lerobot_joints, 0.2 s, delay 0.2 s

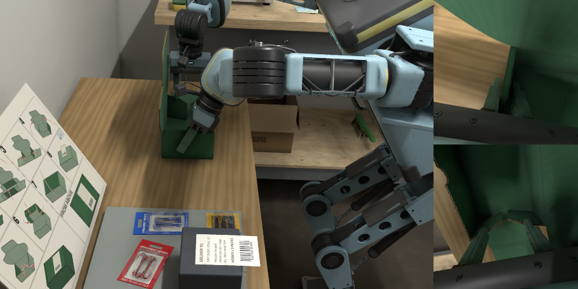R joints 132 26 -107 93 97 -76 -27, 540 -110 806, 0 0 -100, 100 3 0, 62. L joints 132 18 -118 107 -120 74 -84, 549 94 761, 48 16 -86, 2 -98 -17, 17. Torso joints 310. Base. Camera 496 1166 1450, -3 -84 -54, -100 0 5
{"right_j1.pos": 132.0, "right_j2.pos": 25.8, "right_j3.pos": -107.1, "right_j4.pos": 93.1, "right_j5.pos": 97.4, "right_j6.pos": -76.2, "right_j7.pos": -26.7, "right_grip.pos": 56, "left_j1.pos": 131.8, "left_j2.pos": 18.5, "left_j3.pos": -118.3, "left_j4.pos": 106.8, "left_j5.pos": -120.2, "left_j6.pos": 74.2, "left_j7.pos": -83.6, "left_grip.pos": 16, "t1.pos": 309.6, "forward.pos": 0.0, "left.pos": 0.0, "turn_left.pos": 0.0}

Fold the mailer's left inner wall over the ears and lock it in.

{"right_j1.pos": 130.8, "right_j2.pos": 25.5, "right_j3.pos": -107.8, "right_j4.pos": 92.5, "right_j5.pos": 96.8, "right_j6.pos": -75.5, "right_j7.pos": -27.2, "right_grip.pos": 57, "left_j1.pos": 129.8, "left_j2.pos": 17.1, "left_j3.pos": -120.0, "left_j4.pos": 103.9, "left_j5.pos": -121.0, "left_j6.pos": 74.0, "left_j7.pos": -84.9, "left_grip.pos": 14, "t1.pos": 308.8, "forward.pos": 0.0, "left.pos": 0.0, "turn_left.pos": 0.0}
